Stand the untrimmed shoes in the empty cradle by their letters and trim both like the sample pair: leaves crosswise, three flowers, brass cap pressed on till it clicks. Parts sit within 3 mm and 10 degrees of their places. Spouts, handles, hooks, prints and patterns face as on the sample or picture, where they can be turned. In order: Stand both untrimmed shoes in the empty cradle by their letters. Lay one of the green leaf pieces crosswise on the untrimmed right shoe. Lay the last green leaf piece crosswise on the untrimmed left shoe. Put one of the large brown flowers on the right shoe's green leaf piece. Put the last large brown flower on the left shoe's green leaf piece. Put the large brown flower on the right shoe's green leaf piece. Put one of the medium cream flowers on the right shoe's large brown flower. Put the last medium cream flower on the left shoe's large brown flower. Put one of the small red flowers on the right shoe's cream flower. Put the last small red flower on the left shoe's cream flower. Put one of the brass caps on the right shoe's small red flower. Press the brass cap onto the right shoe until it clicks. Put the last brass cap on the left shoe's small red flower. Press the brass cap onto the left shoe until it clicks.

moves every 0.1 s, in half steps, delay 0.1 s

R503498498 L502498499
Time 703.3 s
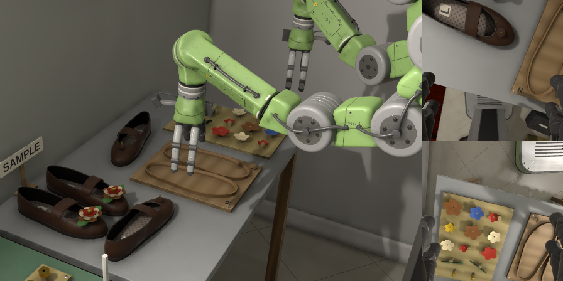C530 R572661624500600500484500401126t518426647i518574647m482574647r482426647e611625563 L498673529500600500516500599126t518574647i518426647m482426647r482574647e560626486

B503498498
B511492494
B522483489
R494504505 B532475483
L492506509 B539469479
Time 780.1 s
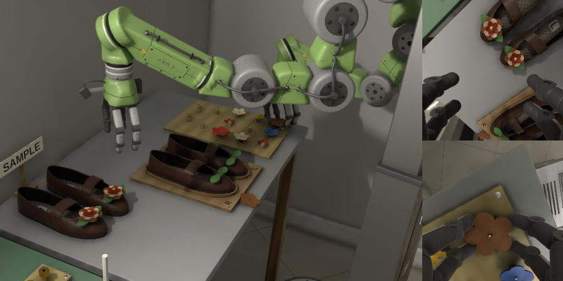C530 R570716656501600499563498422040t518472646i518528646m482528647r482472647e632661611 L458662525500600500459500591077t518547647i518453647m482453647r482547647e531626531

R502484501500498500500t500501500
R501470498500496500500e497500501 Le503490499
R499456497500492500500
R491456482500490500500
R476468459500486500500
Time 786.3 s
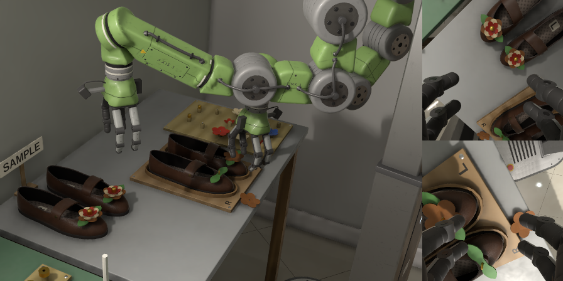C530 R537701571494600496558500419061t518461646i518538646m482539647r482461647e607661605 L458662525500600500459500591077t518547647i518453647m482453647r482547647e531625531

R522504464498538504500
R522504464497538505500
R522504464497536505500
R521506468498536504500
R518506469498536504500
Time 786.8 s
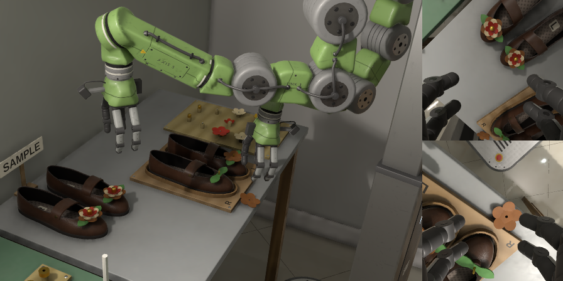C530 R543702560488599498523500403061t518461646i518538646m482539647r482461647e610663604 L458662525500600500459500591077t518547647i518453647m482453647r482547647e531625531

R513512473499536506500
R511522479499536506500
R507536486500536504500
R502546492500536504500
R498544499500530504500
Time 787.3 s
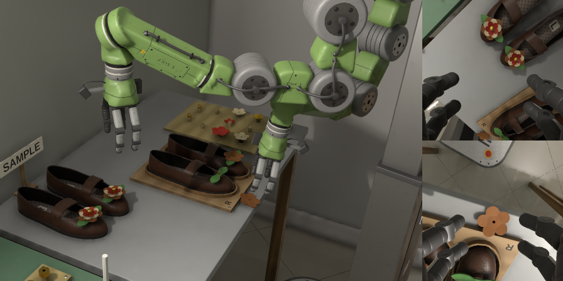C530 R545706553484599502492500400061t518461646i518538646m482539647r482461647e611665602 L458662525500600500459500591077t518547647i518453647m482453647r482547647e531625531

R497534501500520504500
R499518502499510502500
hold
R502498501499500502500
hold
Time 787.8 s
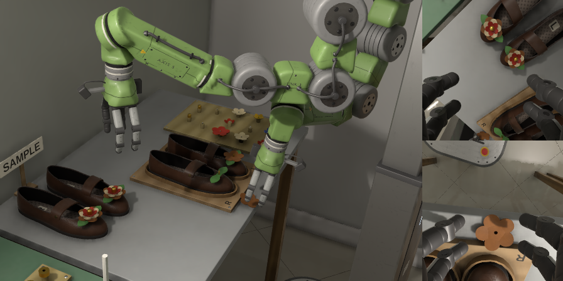C530 R544715553482598505472500404061t518461646i518538646m482539647r482461647e611666602 L458662525500600500459500591077t518547647i518453647m482453647r482547647e531625531

hold
hold
Rt500495502i500506502m500505501r500495501
Rt500487503i500517503m500517502r500483502
Rt500475502i500527502m500528502r500472501
Rt500473499i500529499m500530499r500471499
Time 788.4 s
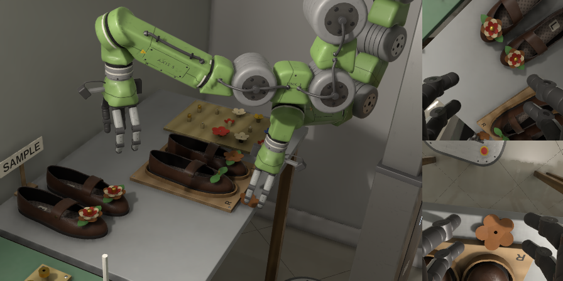C530 R544715553482598505472500404080t518453649i518548649m482548648r482452649e612666602 L458662525500600500459500591077t518547647i518453647m482453647r482547647e531625531

Rt500477497i500521497r500479497
Rt500488498r500490498
Rt500495499
hold
hold
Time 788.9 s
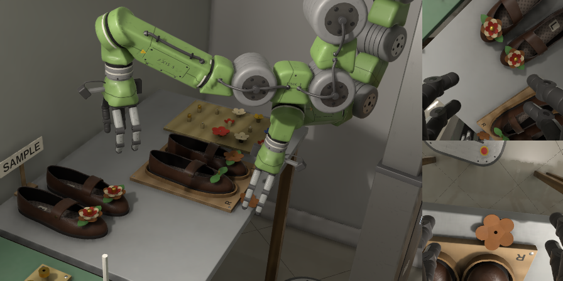C530 R544715553482598505472500404126t518426647i518574647m482573647r482426647e612666602 L458662525500600500459500591077t518547647i518453647m482453647r482547647e531625531

Rt500509500i500494500m500495500r500506500
Rt500513500i500488500m500489500r500511500
Ri500488500m500489500r500511500
Rt500508499i500489499m500490499r500511499
Rt500506500i500489500m500490500r500511500
